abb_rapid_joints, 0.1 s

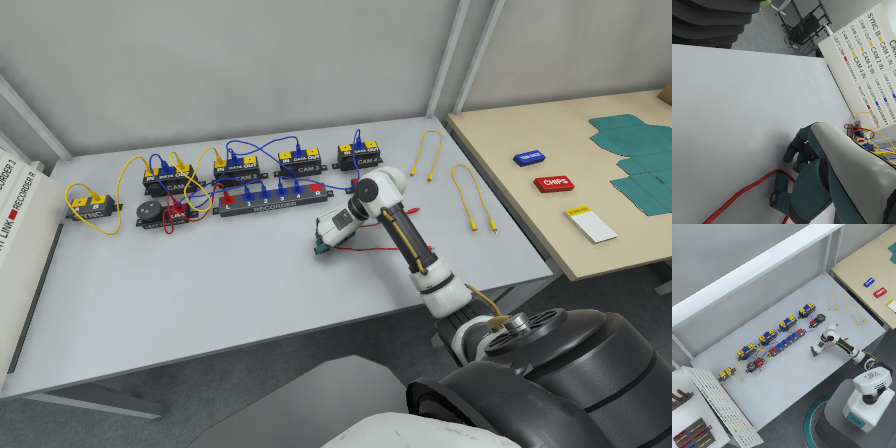R joints 12 25 107 63 -95 -82, 438 -239 780, 26 2 -97, -7 100 0, 8, tips 18 31 106, 18 64 108, 6 43 75, -10 40 66, -21 40 59. Torso joints 311. Base. Head -29 50. Camera 88 -41 1403, 52 -31 -80, -48 -88 3
MoveAbsJ [12.0,25.0,107.3,63.0,-95.0,-81.6], vmax, fine, tool0;
g_MoveTo 7.6;
Set_thumb [17.6,30.8,106.3];
Set_index [17.9,63.6,107.8];
Set_middle [6.5,43.1,74.6];
Set_ring [-10.0,40.5,66.3];
Set_little [-21.5,39.6,58.6];
Set_torso [311.1];
Set_base [0.0,0.0,0.0];
Set_head [-28.6,49.7];

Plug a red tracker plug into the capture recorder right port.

MoveAbsJ [12.7,26.2,109.5,64.5,-96.2,-79.0], vmax, fine, tool0;
g_MoveTo 7.7;
Set_thumb [17.6,30.7,106.3];
Set_index [17.9,63.3,107.9];
Set_middle [6.5,43.1,74.7];
Set_little [-21.1,39.1,59.3];
Set_base [-0.1,-0.1,0.0];
